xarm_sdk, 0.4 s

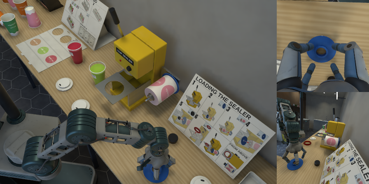R 653 31 49, 3 2 -100, -9 100 2, 82, tips 0 -51 158, 51 0 158, 0 51 157, -51 0 158. Base. Camera 624 -417 1150, -8 61 -79, 99 14 1
arm.set_servo_cartesian([652.6, 31.3, 49.2, 178.8, 1.7, -174.6])
arm.set_gripper_position(436)
arm.move_thumb(0.0, -50.7, 157.8)
arm.move_index(50.7, 0.0, 157.6)
arm.move_middle(0.0, 50.7, 157.4)
arm.move_ring(-50.5, 0.0, 157.8)
base.move(0.0, 0.0, 0.0)

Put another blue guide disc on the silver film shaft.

arm.set_servo_cartesian([655.1, 24.7, 44.0, 180.0, 0.0, -176.3])
arm.set_gripper_position(439)
arm.move_thumb(0.0, -50.9, 157.8)
arm.move_index(50.6, 0.0, 157.7)
arm.move_middle(0.0, 51.0, 157.4)
arm.move_ring(-50.8, 0.0, 157.8)
